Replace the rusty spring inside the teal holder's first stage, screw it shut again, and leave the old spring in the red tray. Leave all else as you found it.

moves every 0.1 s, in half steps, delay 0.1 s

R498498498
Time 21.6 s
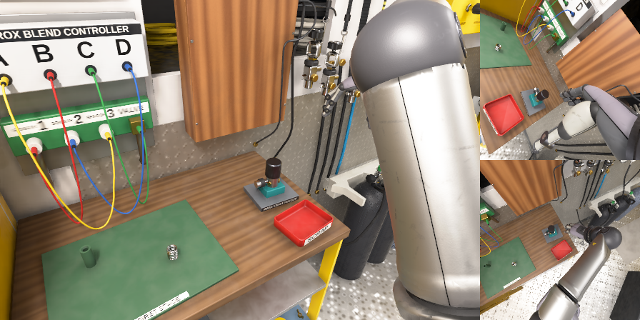C532 R554562391499600500421499561081t513490603i518589604m503590605r489590602e533515318

B502496499
B506485496
B511471492
B515459489
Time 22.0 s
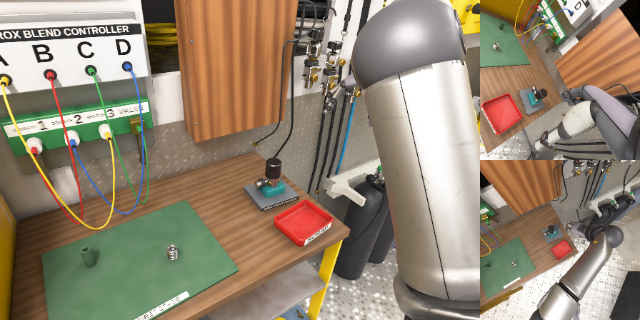C532 R556561394499600501422499562081t513490603i518589604m503590605r489590602e534515321

B519451487
B520447486
B520448486
B518453487
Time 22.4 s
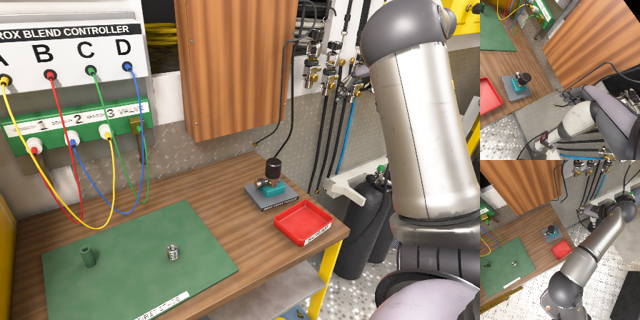C532 R570562417499600500424499565081t513490603i518589604m503590605r489590602e544515342

B515461489
B510473492
B504488496
hold
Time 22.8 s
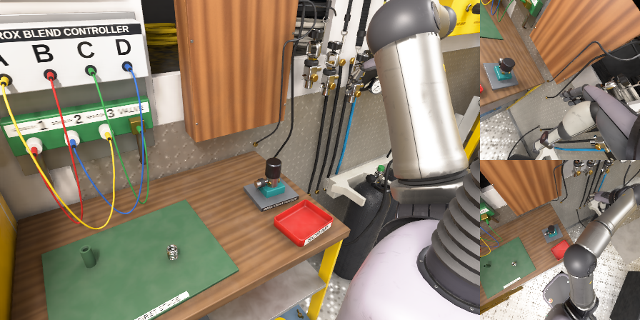C532 R580563432499600500426500567081t513490603i518589604m503590605r489590602e552515359

hold
hold
hold
hold
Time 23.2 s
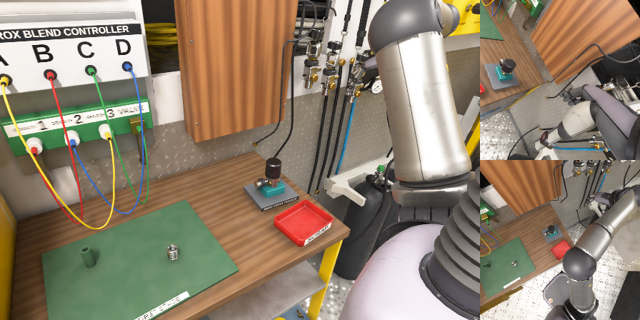C532 R580562430499600500426499567081t513490603i518589604m503590605r489590602e553515360

hold
hold
hold
hold
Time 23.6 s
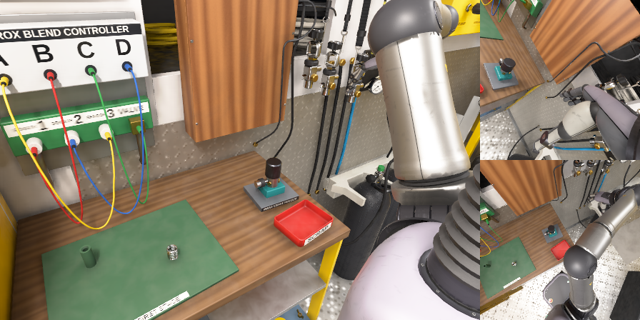C532 R580562430499600500426499567081t513490603i518589604m503590605r489590602e553515360

hold
hold
R496502498500500502500
R492510500498500504500
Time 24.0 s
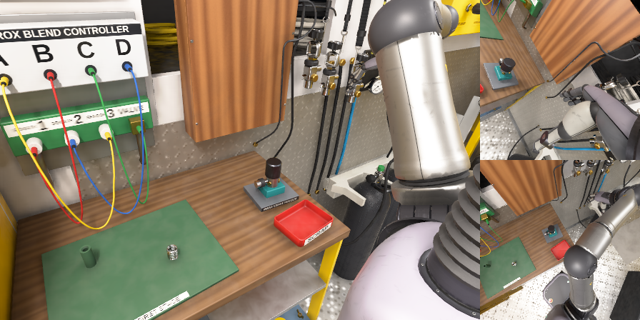C532 R580562431499600500426499567081t513490603i518589604m503590605r489590602e553515360

R486524503496500508500e510502507
R478538507495498512500e516502507
R468548508493498518500e522502509
R456558508491498522500e525504511
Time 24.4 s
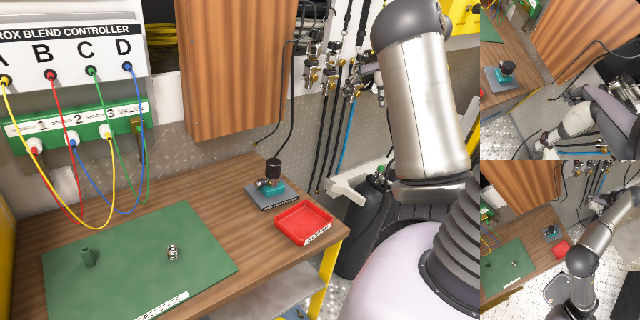C532 R577567432494600498426497567081t513490603i518589604m503590605r489590602e554515361

R444566507489498525500e531504516
R430574504488496529500e535506516
R414576500486494533500e539508518
R396576493484494537500e543510518
